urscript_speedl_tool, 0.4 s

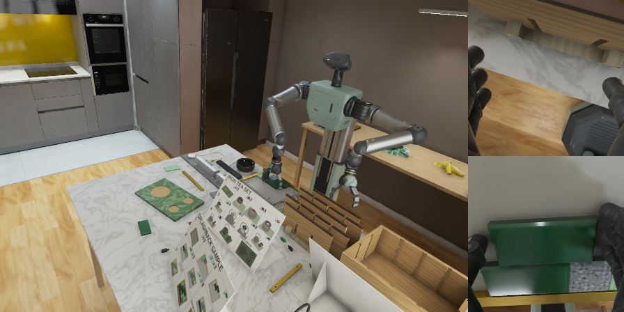R 319 1041 1606, -3 100 0, -63 -2 78, 116, tips 0 -68 144, 23 57 146, 0 66 147, -23 65 146. L 658 937 1305, -16 90 -40, -76 15 64, 114, tips 0 66 145, 23 -65 146, 0 -65 147, -23 -64 147. Base. Camera 1080, 3 47 88, 100 -7 0

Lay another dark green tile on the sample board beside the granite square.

speedl(in_tool([0.000, 0.000, 0.000, 0.00, 0.00, 0.00]), a=5) # right
rq_move(20) # right
set_thumb([0.000, 0.003, 0.000]) # right
set_index([0.000, -0.009, 0.004]) # right
set_middle([0.000, -0.005, 0.000]) # right
set_ring([0.000, -0.004, 0.001]) # right
speedl(in_tool([0.000, 0.000, 0.000, 0.00, 0.00, 0.00]), a=5) # left
rq_move(25) # left
set_thumb([0.000, 0.000, 0.000]) # left
set_index([0.000, 0.000, 0.000]) # left
set_middle([0.000, 0.000, 0.000]) # left
set_ring([0.000, 0.000, 0.000]) # left
set_base([0.000, 0.000, 0.000])
